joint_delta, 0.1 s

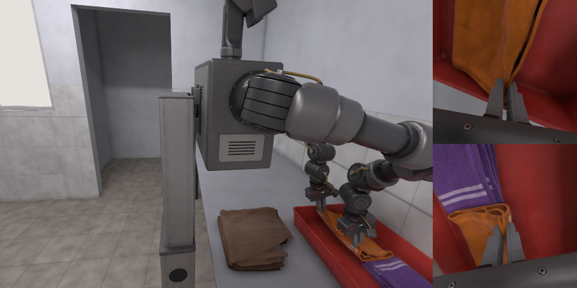R joints 78 16 -124 93 -49 -31 77, 523 -153 88, 31 -1 -95, -95 4 -31, 7. L joints 79 1 -126 83 -50 -25 80, 533 53 90, 31 -1 -95, -95 4 -31, 7. Torso joints 909. Base. Camera -117 -645 638, 19 93 -30, 98 -19 4

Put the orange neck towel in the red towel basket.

R485497495501507479501497 L485498494504504479505497 B500500500
